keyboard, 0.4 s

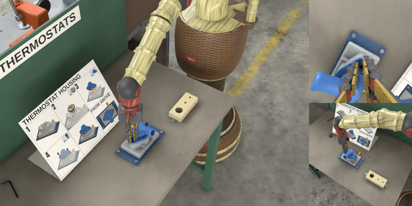R -101 1304 1011, 0 100 0, -100 0 5, 9. Camera 1405, -1 74 67, 100 1 0

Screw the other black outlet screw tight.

> q14 z15
